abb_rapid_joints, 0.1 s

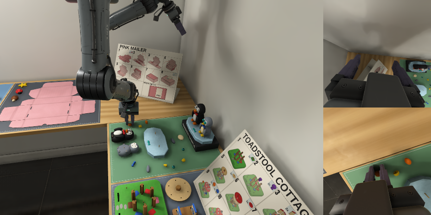R joints -6 27 -72 88 -6 -54 -6, 102 -65 797, 1 11 -99, 100 -9 0, 18. L joints -17 0 0 139 4 -87 -4, 410 252 1180, 56 0 -83, 0 -100 0, 94. Torso joints 682. Base. Camera 107 -920 1514, 15 79 -59, 99 -15 5
T_ROB_R: MoveAbsJ [-5.8,27.2,-72.2,88.1,-6.2,-54.3,-5.5], vmax, fine, tool0;
T_ROB_R: g_MoveTo 18.2;
T_ROB_L: MoveAbsJ [-17.5,-0.2,0.0,138.7,3.9,-87.1,-3.9], vmax, fine, tool0;
T_ROB_L: g_MoveTo 94.0;
Set_torso [681.7];
Set_base [0.0,0.0,0.0];

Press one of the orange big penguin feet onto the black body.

T_ROB_R: MoveAbsJ [-4.8,23.9,-73.1,86.0,-5.0,-61.5,-6.0], vmax, fine, tool0;
T_ROB_R: g_MoveTo 17.1;
T_ROB_L: MoveAbsJ [-17.5,-0.2,-0.1,138.7,3.9,-87.1,-3.9], vmax, fine, tool0;
